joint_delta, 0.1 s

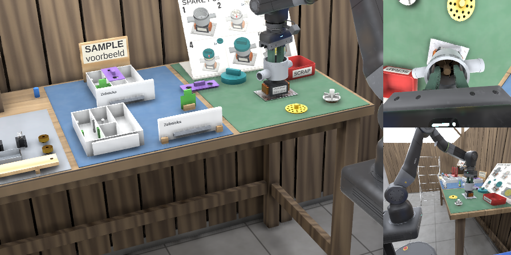R joints -19 37 73 0 70 0, 592 115 102, 0 0 -100, -33 94 0, 28. Torso joints 404. Base. Camera -1159 1039 850, 85 -30 -44, -35 -93 -5

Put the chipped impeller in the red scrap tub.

R499500499500501501472 B500500500
